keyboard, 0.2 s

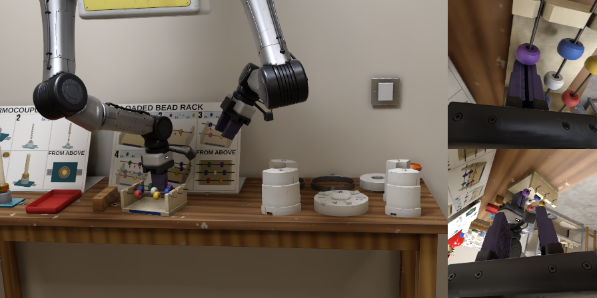R -9 309 1680, -52 85 4, 43 31 -85, 34. L -205 462 1665, 1 100 -1, -38 0 -92, 2. Base. Camera 1379, -1 21 98, 100 4 0

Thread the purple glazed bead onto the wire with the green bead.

L> z12
